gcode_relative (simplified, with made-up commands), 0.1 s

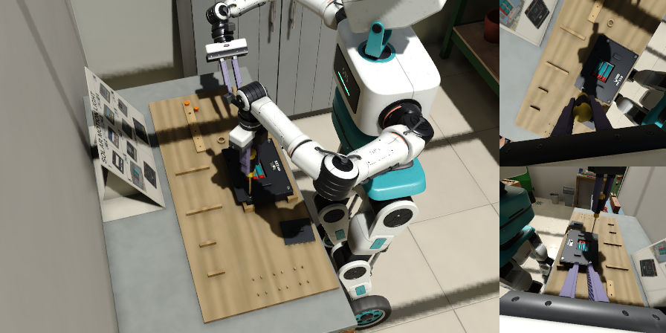R 427 -177 1048, -6 76 -64, 100 8 0, 20. L 443 128 1065, 1 0 -100, -77 -64 0, 33. Base. Camera 665 1165 2312, -13 -63 -76, -98 20 0

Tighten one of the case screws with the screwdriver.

T2 G91 G1 X0.0 Y0.0 Z0.0 A0.0 B0.0 C0.0 S0.4
